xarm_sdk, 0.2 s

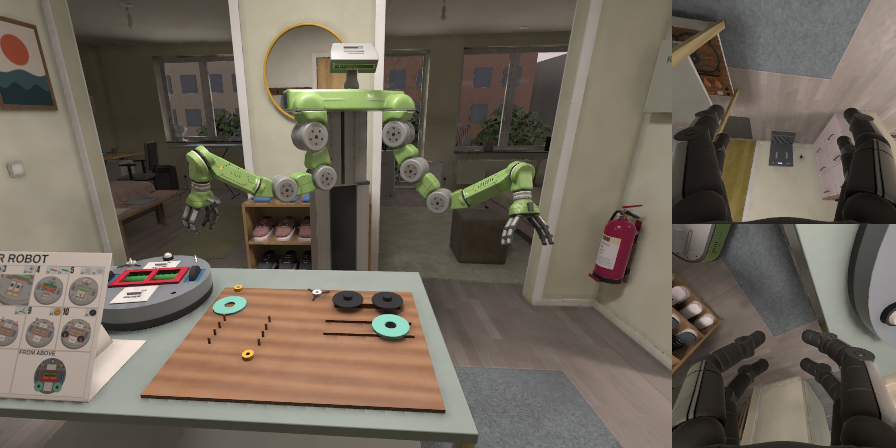R 94 -622 129, -18 -13 -97, 65 -76 -2, 39, tips 19 -28 146, 18 28 147, -18 27 146, -18 -27 147. L 550 455 73, 41 -14 -90, 32 95 0, 126, tips 18 74 147, 18 -74 147, -18 -74 147, -18 74 147. Base. Camera 1327 -557 506, -89 33 -31, 35 94 -1
right.set_servo_cartesian([94.0, -622.4, 129.2, -179.0, 13.1, 40.5])
right.set_gripper_position(264)
right.move_thumb(18.5, -27.6, 146.5)
right.move_index(18.4, 27.6, 146.7)
right.move_middle(-18.4, 26.8, 146.2)
right.move_ring(-18.4, -27.0, 146.8)
left.set_servo_cartesian([549.8, 454.5, 73.1, 180.0, 25.9, 161.1])
left.set_gripper_position(850)
left.move_thumb(18.4, 74.0, 146.6)
left.move_index(18.4, -74.0, 146.6)
left.move_middle(-18.4, -74.0, 146.6)
left.move_ring(-18.4, 74.1, 146.5)
base.move(0.0, 0.0, 0.0)

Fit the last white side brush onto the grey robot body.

right.set_servo_cartesian([145.1, -606.1, 129.5, -179.3, 11.6, 44.9])
right.set_gripper_position(265)
right.move_thumb(18.5, -28.3, 146.5)
right.move_index(18.4, 27.8, 146.7)
right.move_middle(-18.4, 26.0, 146.1)
right.move_ring(-18.4, -27.3, 146.8)
left.set_servo_cartesian([549.9, 454.5, 72.9, 180.1, 25.8, 161.1])
base.move(-0.1, 0.1, 0.0)
